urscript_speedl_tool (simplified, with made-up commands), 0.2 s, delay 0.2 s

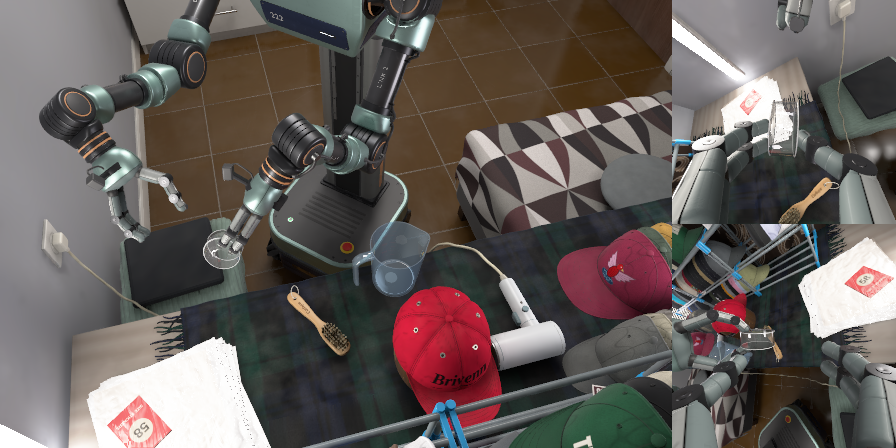R -344 802 573, 57 68 -47, -82 50 -27, 82, tips 0 -50 145, 12 49 147, -12 49 147. L -215 836 550, -59 73 -35, 2 45 89, 24, tips 0 20 144, 12 -22 146, -12 -22 146. Camera 1828, -2 82 57, 100 2 0

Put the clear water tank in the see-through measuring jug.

right: speedl(in_tool([0.000, -0.001, 0.001, 0.00, 0.00, 0.00]), a=5)
right: rq_move(88)
right: set_thumb([0.000, 0.000, 0.000])
right: set_index([0.000, 0.000, 0.000])
right: set_middle([0.000, 0.000, 0.000])
left: speedl(in_tool([-0.195, -0.011, -0.137, -0.06, -0.23, -0.46]), a=5)
left: rq_move(235)
left: set_thumb([0.000, 0.000, 0.000])
left: set_index([0.000, 0.000, 0.000])
left: set_middle([0.000, 0.000, 0.000])
